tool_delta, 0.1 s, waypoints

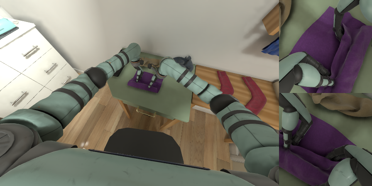R 64 539 347, -50 76 -41, 29 59 75, 55, tips 12 6 104, 18 73 105, 4 74 104. L -23 552 393, -26 67 -69, -55 -69 -47, 0, tips 12 -36 106, 17 -45 106, 3 -43 106. Base. Camera 1332, -2 88 47, 100 2 0

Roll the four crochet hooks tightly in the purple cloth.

R508487493477505497499t500500500i500499500m500500500 L501500499t502484494i500513495m501507496
